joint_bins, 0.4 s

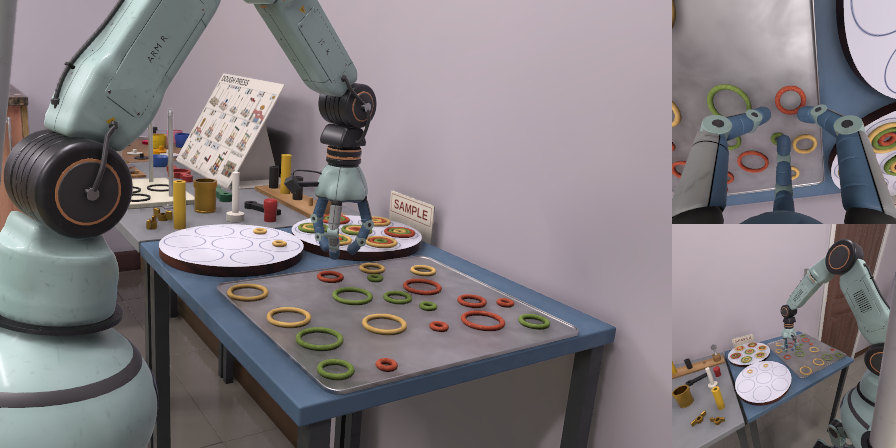R joints -5 19 109 0 43 -35, 441 39 67, 0 1 -100, 77 63 0, 36, tips 0 -26 147, 23 13 147, -23 13 147. Torso joints 255. Base. Camera -294 -832 419, 62 74 -26, 78 -63 5

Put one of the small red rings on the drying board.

168 129 127 137 128 48 64 128 128 128 128 128 128 128 128 128 128 128 128 128
